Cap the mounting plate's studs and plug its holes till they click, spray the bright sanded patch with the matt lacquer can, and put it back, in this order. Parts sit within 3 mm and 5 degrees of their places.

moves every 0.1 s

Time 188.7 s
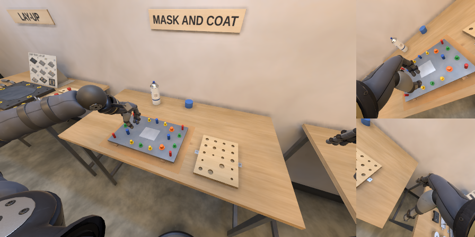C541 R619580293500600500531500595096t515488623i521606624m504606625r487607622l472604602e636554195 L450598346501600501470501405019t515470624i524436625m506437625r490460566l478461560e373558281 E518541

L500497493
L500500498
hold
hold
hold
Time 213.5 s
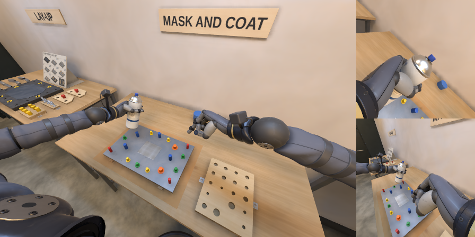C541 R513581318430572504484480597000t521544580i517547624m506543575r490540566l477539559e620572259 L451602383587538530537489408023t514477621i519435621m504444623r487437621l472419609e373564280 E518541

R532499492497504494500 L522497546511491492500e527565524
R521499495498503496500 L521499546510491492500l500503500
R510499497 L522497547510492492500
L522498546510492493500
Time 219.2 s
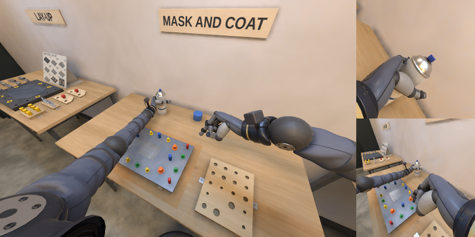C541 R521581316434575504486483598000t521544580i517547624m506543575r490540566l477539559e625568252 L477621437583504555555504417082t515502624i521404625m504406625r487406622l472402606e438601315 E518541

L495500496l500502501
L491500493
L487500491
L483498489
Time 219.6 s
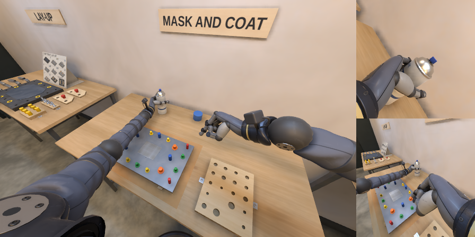C541 R521581316434575504486483598000t521544580i517547624m506543575r490540566l477539559e625568252 L473621434583504555555503417080t515501625i521406626m504406625r487406622l472404607e433604312 E518541

L477498486
L473497482
L471496480
L470494478501500499500
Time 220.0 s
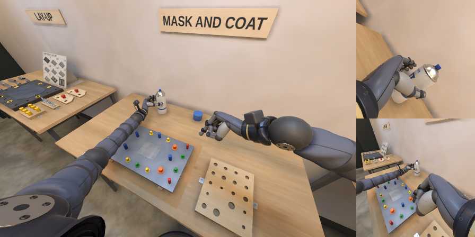C541 R521581316434575504486483598000t521544580i517547624m506543575r490540566l477539559e625568252 L462619427583504556555503417080t515501625i521406626m504406625r487406622l472404607e419608304 E518541

L471488474
L471482470
L470476466
L470474464
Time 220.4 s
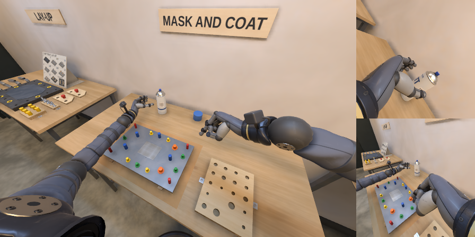C541 R521581316434575504486483598000t521544580i517547624m506543575r490540566l477539559e625568252 L449612415583503556556504417080t515501625i521406626m504406625r487406622l472404607e403609291 E518541

L472475465
L476478469
L482483478
L489489487
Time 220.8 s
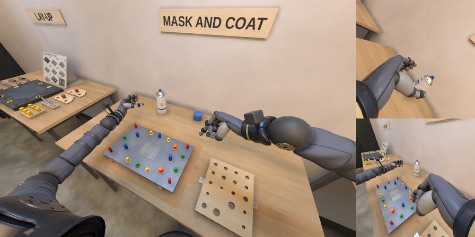C541 R521581316434575504486483598000t521544580i517547624m506543575r490540566l477539559e625568252 L439603402583503556556504417080t515501625i521406626m504406625r487406622l472404607e390606279 E518541

L495495494
hold
hold
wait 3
L499501500
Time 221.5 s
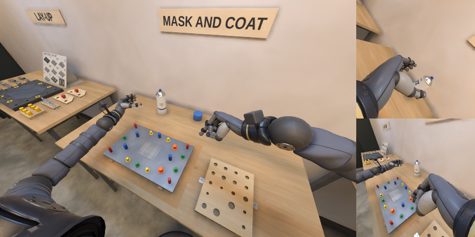C541 R521581316434575504486483598000t521544580i517547624m506543575r490540566l477539559e625568252 L438602400583503555555504417080t515501625i521406626m504406625r487406622l472404607e388605277 E518541

hold
L500501500
hold
hold
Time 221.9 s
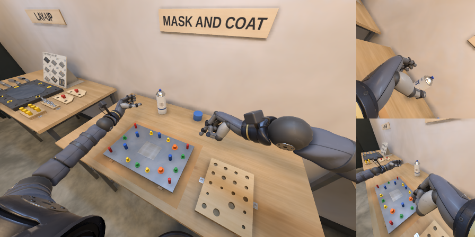C541 R521581316434575504486483598000t521544580i517547624m506543575r490540566l477539559e625568252 L438602400583503555555504417080t515501625i521406626m504406625r487406622l472404607e388605277 E518541

hold
hold
hold
hold
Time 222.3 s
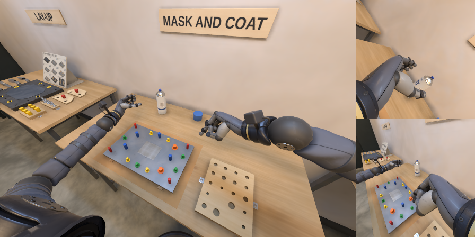C541 R521581316434575504486483598000t521544580i517547624m506543575r490540566l477539559e625568252 L438602400583503555555504417080t515501625i521406626m504406625r487406622l472404607e388605277 E518541

hold
hold
hold
hold
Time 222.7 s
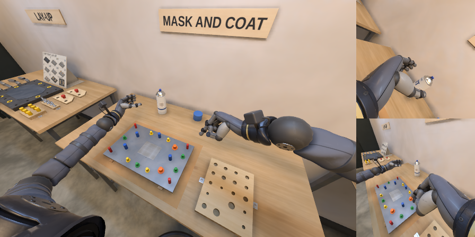C541 R521581316434575504486483598000t521544580i517547624m506543575r490540566l477539559e625568252 L438602400583503556555504417080t515501625i521406626m504406625r487406622l472404607e388605277 E518541

done
